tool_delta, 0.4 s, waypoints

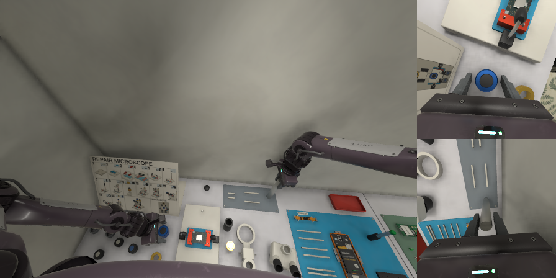R 332 669 326, 0 100 0, 9 0 100, 31. L -211 813 154, 34 94 6, 17 0 -99, 66. Base. Head 5 48. Camera 836, 0 74 67, 100 0 0

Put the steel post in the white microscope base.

R500499499500500500490 L500500500500500500500 B500500500
